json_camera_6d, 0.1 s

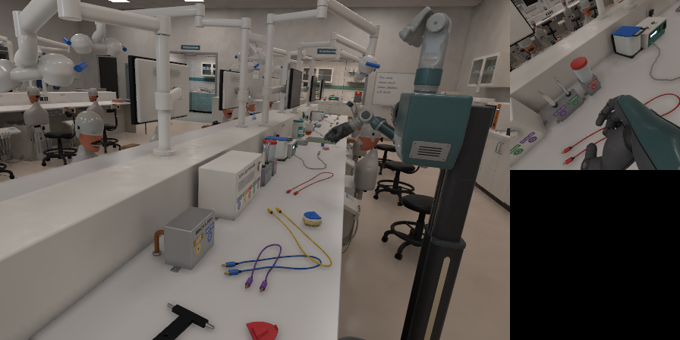R 374 -153 1581, -71 66 -24, -35 -4 94, 18, tips 17 23 107, 17 68 108, 6 44 74, -10 40 66, -21 39 60. Base. Camera 1385, 6 -96 -27
{"arm": {"position": [0.374, -0.153, 1.581], "rotation": [-0.613, -0.747, -0.259, -0.350, -0.037, 0.936], "gripper": 0.018, "thumb": [0.017, 0.023, 0.107], "index": [0.017, 0.068, 0.108], "middle": [0.006, 0.044, 0.074], "ring": [-0.010, 0.040, 0.066], "little": [-0.021, 0.039, 0.060]}, "base": [0.000, 0.000, 0.000]}

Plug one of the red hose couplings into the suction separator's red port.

{"arm": {"position": [0.336, -0.111, 1.581], "rotation": [-0.626, -0.634, -0.454, -0.532, -0.079, 0.843], "gripper": 0.017, "thumb": [0.017, 0.024, 0.107], "index": [0.017, 0.068, 0.108], "middle": [0.006, 0.044, 0.074], "ring": [-0.010, 0.040, 0.066], "little": [-0.021, 0.039, 0.060]}, "base": [0.000, 0.000, 0.000]}
